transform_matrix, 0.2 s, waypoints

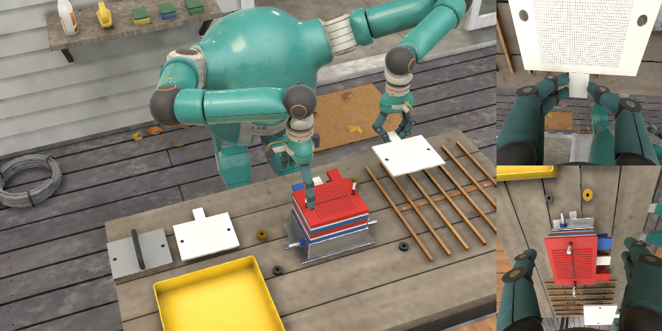R 538 -73 196, 0 0 -100, -100 0 0, 126, tips 0 -75 145, 12 74 146, -12 74 147. L 394 257 130, 3 2 -100, -1 -100 -2, 21, tips 0 19 144, 12 -20 146, -12 -20 146. Base. Camera 1437 -438 1146, -71 19 -68, 31 95 -5
right matrix: -0.004 -1.000 0.004 0.538 -1.000 0.004 0.000 -0.073 0.000 -0.004 -1.000 0.196; gripper: 0.126; thumb: 0.000 -0.075 0.145; index: 0.012 0.074 0.146; middle: -0.012 0.074 0.147
left matrix: 1.000 -0.007 0.028 0.394 -0.008 -1.000 0.023 0.257 0.028 -0.024 -0.999 0.130; gripper: 0.021; thumb: 0.000 0.019 0.144; index: 0.012 -0.020 0.146; middle: -0.012 -0.020 0.146
base: 0.000 0.000 0.000

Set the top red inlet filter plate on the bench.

right matrix: -0.006 -1.000 0.010 0.559 -1.000 0.006 0.002 0.001 -0.002 -0.010 -1.000 0.157; middle: -0.012 0.073 0.147
left matrix: 1.000 -0.007 0.028 0.366 -0.008 -1.000 0.028 0.348 0.028 -0.028 -0.999 0.041; gripper: 0.008; thumb: 0.000 -0.013 0.126; index: 0.012 0.006 0.135; middle: -0.012 0.008 0.134
base: -0.001 -0.001 0.000
